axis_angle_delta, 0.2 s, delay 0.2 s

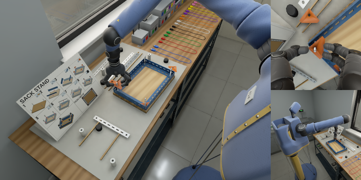R 762 -245 94, 0 0 -100, -86 -50 0, 41, tips 0 -32 159, 15 31 160, -15 31 160. Base. Camera 369 443 987, 24 -59 -77, -94 -35 -2

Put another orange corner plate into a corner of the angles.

position: 0.1 -0.1 -2.5; rotation: 0.10 -0.98 -0.15 0.1; gripper: 2.6; thumb: 0.0 0.5 -0.2; index: 0.0 -0.3 -0.1; middle: 0.0 -0.3 -0.1
base: 0.0 0.0 0.0
